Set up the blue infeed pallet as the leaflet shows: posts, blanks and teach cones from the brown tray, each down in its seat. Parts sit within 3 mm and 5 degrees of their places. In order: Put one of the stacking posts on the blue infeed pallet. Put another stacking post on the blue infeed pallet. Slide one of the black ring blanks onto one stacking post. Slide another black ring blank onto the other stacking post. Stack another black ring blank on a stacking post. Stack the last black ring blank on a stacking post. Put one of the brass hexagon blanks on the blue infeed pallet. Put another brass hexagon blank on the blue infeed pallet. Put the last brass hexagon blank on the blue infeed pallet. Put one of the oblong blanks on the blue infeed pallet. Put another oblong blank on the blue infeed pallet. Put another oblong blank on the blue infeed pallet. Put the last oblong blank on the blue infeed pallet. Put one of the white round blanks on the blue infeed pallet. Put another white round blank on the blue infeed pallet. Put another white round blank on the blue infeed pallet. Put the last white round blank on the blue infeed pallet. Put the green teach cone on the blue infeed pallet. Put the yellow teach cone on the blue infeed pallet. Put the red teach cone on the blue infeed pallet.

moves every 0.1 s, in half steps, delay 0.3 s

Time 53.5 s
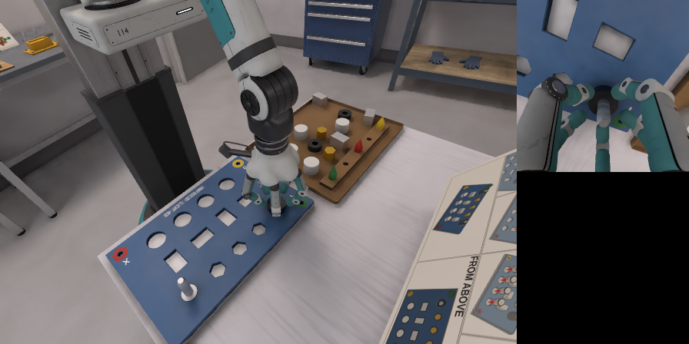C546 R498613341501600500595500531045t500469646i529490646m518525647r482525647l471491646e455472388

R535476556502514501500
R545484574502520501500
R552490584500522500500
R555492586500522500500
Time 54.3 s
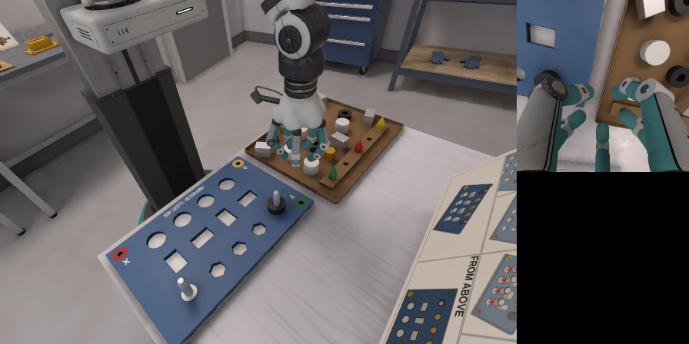C546 R514601365500600499600500509045t500469646i529490646m518525647r482525647l470491646e459460403

R554498585500522500500
R554498585500522500500
R554500585501522498500
R554502585501522498500
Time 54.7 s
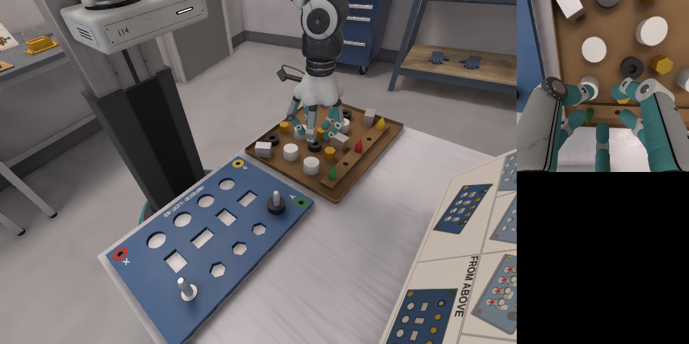C546 R526601384500600499600500491045t500469646i529490646m518525647r482525647l470491646e466460413

R554504585501522498500
R554506585501522498500
R552510584501522498500
R553516582501522498500
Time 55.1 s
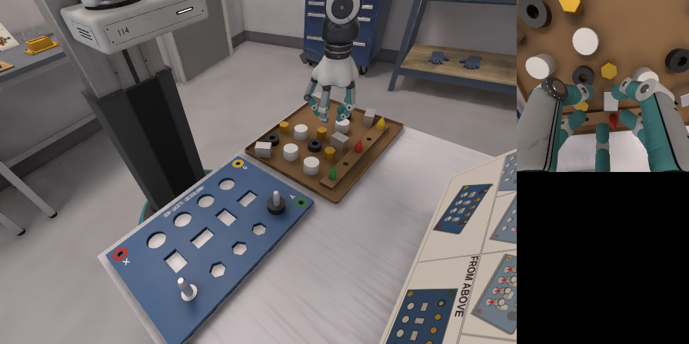C546 R539602403500600499597500474045t500469646i529490646m518525647r482525647l470491646e472463423

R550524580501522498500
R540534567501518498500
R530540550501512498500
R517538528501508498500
